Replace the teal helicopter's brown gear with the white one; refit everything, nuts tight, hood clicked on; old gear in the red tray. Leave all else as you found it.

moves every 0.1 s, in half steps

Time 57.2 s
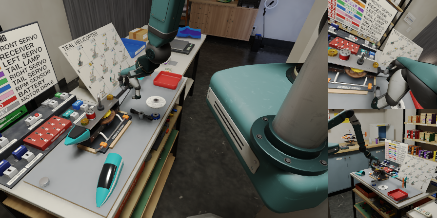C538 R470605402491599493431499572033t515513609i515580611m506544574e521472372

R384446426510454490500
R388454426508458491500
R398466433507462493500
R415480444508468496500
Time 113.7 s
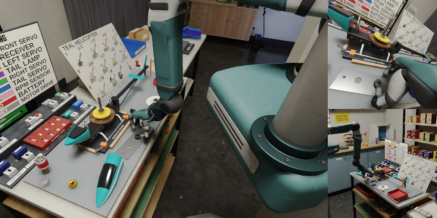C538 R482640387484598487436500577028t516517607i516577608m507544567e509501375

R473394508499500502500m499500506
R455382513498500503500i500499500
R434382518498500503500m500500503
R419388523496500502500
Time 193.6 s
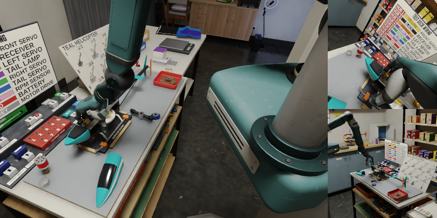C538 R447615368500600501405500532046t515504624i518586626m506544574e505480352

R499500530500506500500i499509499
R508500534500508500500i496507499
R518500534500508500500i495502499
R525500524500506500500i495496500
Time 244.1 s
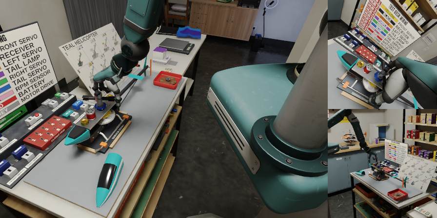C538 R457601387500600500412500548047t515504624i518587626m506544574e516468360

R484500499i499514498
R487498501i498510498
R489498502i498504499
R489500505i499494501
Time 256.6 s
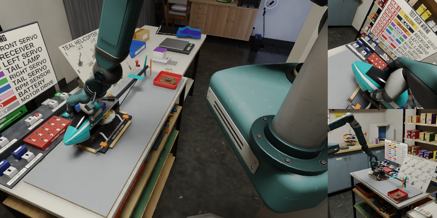C538 R438615374499600500407499536049t517514624i520578625m503578625e504483354

R502512501
R502514501
R502518501
R502522501
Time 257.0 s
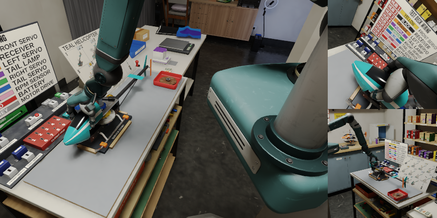C538 R438615374498600500407499536049t517513624i520578625m504578625e504484354

R502526501t500544486m501485496
R503530499t502544486
R502502501
hold
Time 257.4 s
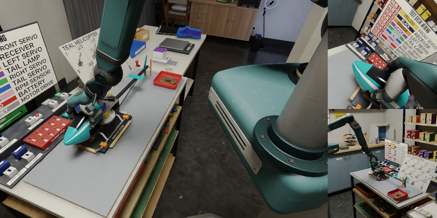C538 R438615374498600500407499536050t517514624i520578625m504578625e504484354

R499504502500500500500
hold
hold
hold
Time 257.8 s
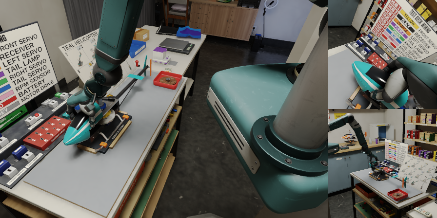C538 R438615374499600500407499536050t517513624i520578625m504578625e504484354

R502498501
R502492501
R502492501
hold
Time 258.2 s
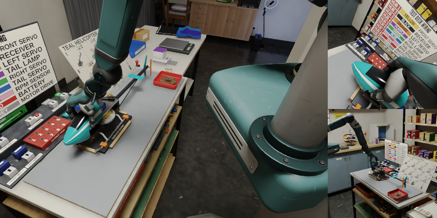C538 R438615374499600500407499536049t517514624i520578625m504578625e504484354

hold
R502494501t501523496i500485497m500492498
R502496501t500499500i500499500m500499500
Rt500498500i500502500m500502500
R502490501t500496500i500504500m500504500
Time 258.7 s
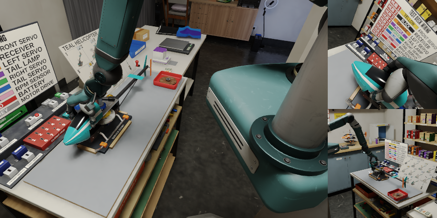C538 R438615374499600500407499536054t517511624i520581626m504580626e504484354

R502468501t499490500i500510500m500510500
R503444499t499484499i500518499m500517499
R511416491t499489500i501512500m500512500
R521402480500498500500t499496500i501505500
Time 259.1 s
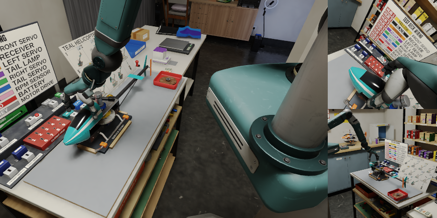C538 R440601374498600500407498536084t516497624i521596625m504595625e508475353

R538408463500496500500i501499500
R551426450499494497500
R552444448499492497500
R547456452t500501500
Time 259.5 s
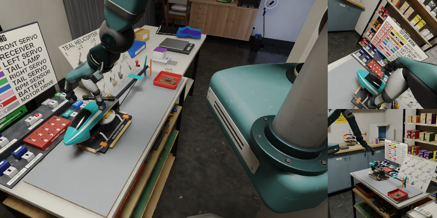C538 R449587364498600500405498532083t515498624i521595625m503596626e518459346

R540466462500496500500
R531474473500496500500
R517486482
hold
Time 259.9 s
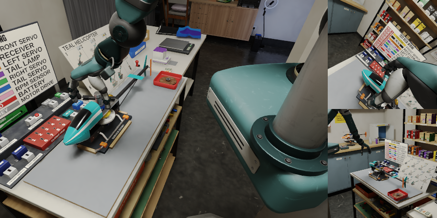C538 R455582359498600500404498530082t515498624i521595625m503596626e524453343

hold
hold
hold
hold
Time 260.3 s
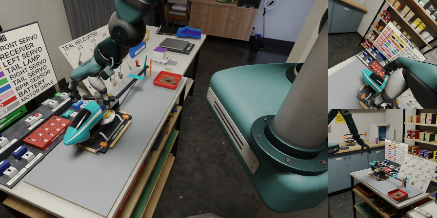C538 R455582359498600500404498530082t515498624i521595625m503596626e524453343

hold
hold
hold
hold
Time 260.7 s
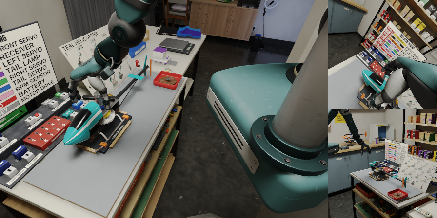C538 R455583359498600500404499530082t515498624i521595625m503596626e524453343

hold
hold
hold
hold
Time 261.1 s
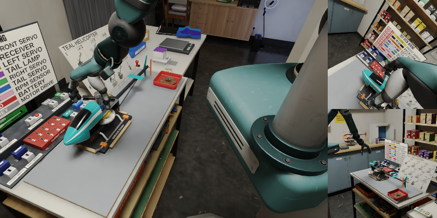C538 R455583359498600500404499530082t515498624i521595625m503596626e524453343

done
